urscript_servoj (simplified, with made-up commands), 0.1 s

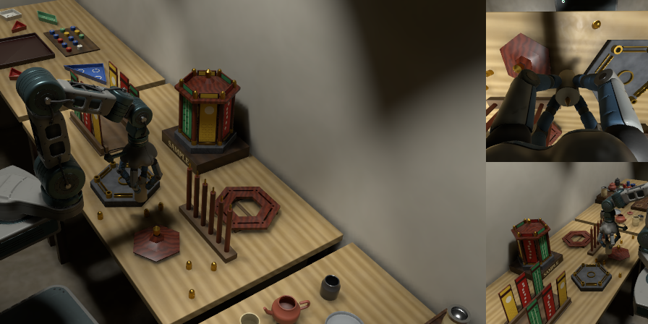R joints 55 -46 -11 136 1 55 -47, 392 -176 154, 0 -1 -100, 80 60 -1, 33, tips 0 -25 157, 27 0 157, 0 27 157, -26 0 157. Torso joints 575. Base. Camera -358 -1305 1269, 58 55 -60, 72 -69 8
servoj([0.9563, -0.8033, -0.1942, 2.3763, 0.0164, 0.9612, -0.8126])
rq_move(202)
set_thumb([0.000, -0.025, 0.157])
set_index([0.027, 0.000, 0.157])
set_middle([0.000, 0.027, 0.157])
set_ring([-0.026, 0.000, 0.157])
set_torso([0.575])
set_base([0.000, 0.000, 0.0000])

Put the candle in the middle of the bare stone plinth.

servoj([0.8315, -0.8306, -0.2093, 2.3868, 0.0047, 0.9666, -0.6522])
rq_move(225)
set_thumb([0.000, -0.011, 0.150])
set_index([0.004, 0.000, 0.146])
set_middle([0.000, 0.004, 0.146])
set_ring([-0.005, 0.000, 0.147])
set_base([0.000, 0.000, 0.0002])
